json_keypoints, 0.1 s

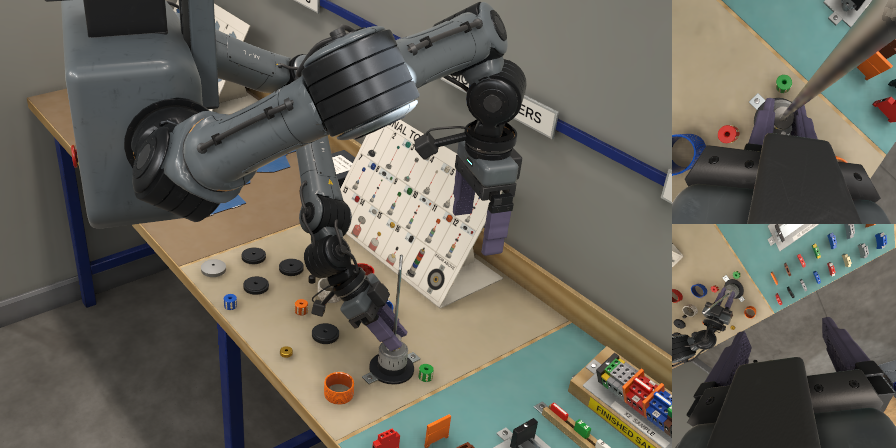R 446 -295 488, 0 0 -100, 0 -100 0, 94. L 433 -61 81, 55 -40 -73, -59 -81 -1, 25. Base. Camera -47 -1212 1160, 24 80 -55, 96 -28 3
{"right": {"points": [445.7, -295.1, 608.1, 445.8, -238.2, 488.0, 445.7, -352.2, 488.1]}, "left": {"points": [366.2, -13.3, 169.1, 419.2, -79.3, 81.0, 445.9, -42.7, 81.3]}, "base": [0.0, 0.0, 0.000]}

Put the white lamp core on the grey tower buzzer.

{"left": {"points": [366.1, -13.6, 168.4, 414.5, -85.8, 80.2, 450.0, -37.1, 80.5]}, "base": [0.0, 0.1, 0.000]}
